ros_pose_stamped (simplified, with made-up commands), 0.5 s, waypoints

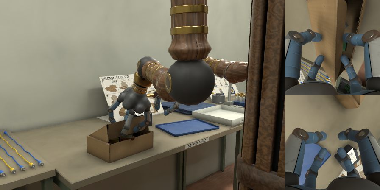R 609 -241 139, 31 37 -88, 95 -17 26, 48, tips 0 -34 179, 34 0 178, 0 34 179, -35 0 179. L 554 34 120, 47 2 -88, -59 -74 -33, 76, tips 0 47 179, 49 -1 179, 1 -48 179, -47 0 179. Base. Camera -329 709 442, 74 -65 -17, -66 -75 0
right_pose: {position: {x: 0.6094, y: -0.2414, z: 0.1388}, orientation: {x: -0.724, y: -0.643, z: -0.246, w: 0.038}}
right_gripper: {position: 0.0480}
right_thumb: {thumb_x: 0.0000, thumb_y: -0.0339, thumb_z: 0.1787}
right_index: {index_x: 0.0339, index_y: -0.0003, index_z: 0.1783}
right_middle: {middle_x: 0.0001, middle_y: 0.0336, middle_z: 0.1787}
right_ring: {ring_x: -0.0348, ring_y: -0.0002, ring_z: 0.1785}
left_pose: {position: {x: 0.5545, y: 0.0345, z: 0.1202}, orientation: {x: -0.906, y: 0.348, z: -0.221, w: 0.098}}
left_gripper: {position: 0.0758}
left_thumb: {thumb_x: 0.0000, thumb_y: 0.0471, thumb_z: 0.1791}
left_index: {index_x: 0.0485, index_y: -0.0012, index_z: 0.1795}
left_middle: {middle_x: 0.0013, middle_y: -0.0482, middle_z: 0.1791}
left_ring: {ring_x: -0.0471, ring_y: 0.0000, ring_z: 0.1788}
base: {forward: 0.0000, left: 0.0000, turn_left: 0.000}

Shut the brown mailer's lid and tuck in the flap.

right_pose: {position: {x: 0.6430, y: -0.2334, z: 0.1322}, orientation: {x: -0.800, y: -0.509, z: -0.313, w: -0.059}}
right_gripper: {position: 0.0460}
right_thumb: {thumb_x: 0.0000, thumb_y: -0.0330, thumb_z: 0.1790}
right_index: {index_x: 0.0332, index_y: -0.0003, index_z: 0.1790}
right_middle: {middle_x: 0.0000, middle_y: 0.0330, middle_z: 0.1793}
right_ring: {ring_x: -0.0329, ring_y: -0.0002, ring_z: 0.1790}
left_pose: {position: {x: 0.5387, y: 0.0340, z: 0.1064}, orientation: {x: -0.917, y: 0.352, z: -0.171, w: 0.078}}
left_gripper: {position: 0.0611}
left_thumb: {thumb_x: 0.0000, thumb_y: 0.0467, thumb_z: 0.1789}
left_index: {index_x: 0.0436, index_y: 0.0022, index_z: 0.1781}
left_middle: {middle_x: -0.0031, middle_y: -0.0438, middle_z: 0.1785}
left_ring: {ring_x: -0.0432, ring_y: -0.0010, ring_z: 0.1788}
base: {forward: -0.0001, left: 0.0001, turn_left: 0.000}
